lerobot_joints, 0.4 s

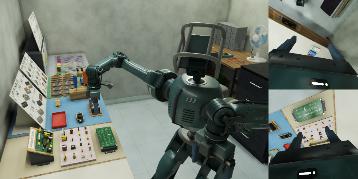R joints 131 66 -119 108 -72 95 -120, 410 -334 224, 0 0 -100, 37 93 0, 77. L joints -4 121 25 108 125 -97 28, 350 366 317, 0 0 -100, 0 100 0, 110. Torso joints 353. Base. Camera 869 710 865, -51 -75 -43, -83 56 0
{"right_j1.pos": 131.4, "right_j2.pos": 65.7, "right_j3.pos": -118.7, "right_j4.pos": 107.6, "right_j5.pos": -71.8, "right_j6.pos": 94.5, "right_j7.pos": -119.6, "right_grip.pos": 70, "left_j1.pos": -4.3, "left_j2.pos": 120.6, "left_j3.pos": 24.7, "left_j4.pos": 108.0, "left_j5.pos": 125.2, "left_j6.pos": -96.9, "left_j7.pos": 28.2, "left_grip.pos": 100, "t1.pos": 353.0, "forward.pos": 0.0, "left.pos": 0.0, "turn_left.pos": 0.0}

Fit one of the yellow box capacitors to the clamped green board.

{"right_j1.pos": 128.3, "right_j2.pos": 67.0, "right_j3.pos": -123.7, "right_j4.pos": 104.8, "right_j5.pos": -75.9, "right_j6.pos": 88.2, "right_j7.pos": -89.8, "right_grip.pos": 22, "left_j1.pos": -4.4, "left_j2.pos": 120.6, "left_j3.pos": 24.7, "left_j4.pos": 107.9, "left_j5.pos": 125.2, "left_j6.pos": -96.8, "left_j7.pos": 28.2, "left_grip.pos": 100, "t1.pos": 353.2, "forward.pos": 0.2, "left.pos": 0.0, "turn_left.pos": 0.0}
